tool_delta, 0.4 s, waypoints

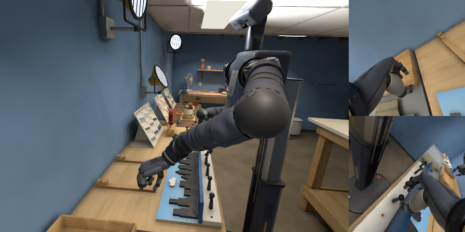R 216 484 997, 1 100 -2, 15 -3 -99, 36, tips 15 21 124, 24 72 125, 6 72 125, -10 42 63, -22 40 56. L -80 431 570, -11 99 -1, 99 11 9, 19, tips 15 -23 124, 16 -70 125, 6 -43 74, -10 -40 66, -22 -39 60. Base. Camera 614, 1 27 96, 100 -4 0

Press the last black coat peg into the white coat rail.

R500494497500500501499t500501500i500500500m500500500r500499503l500500503 L500500500500500500501t500501500i500500500m500500500r500500500l500500500 B500500500
